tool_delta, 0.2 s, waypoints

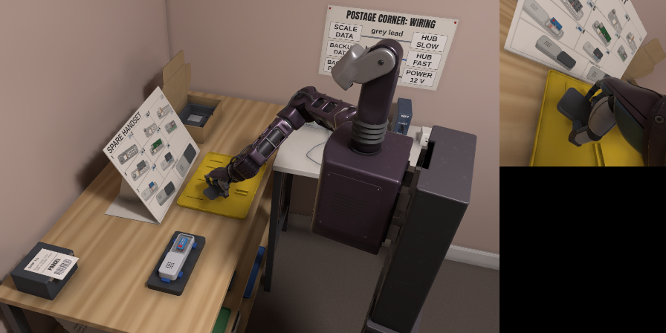R -79 948 1109, -12 99 6, -72 -13 68, 28, tips 14 12 91, 13 68 92, 5 37 54, -8 34 49, -18 33 44. Base. Camera 1003, 2 60 80, 100 -4 0

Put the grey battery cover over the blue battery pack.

R523496474483505494485t500509497i501489497m500501499r500501499l500501499
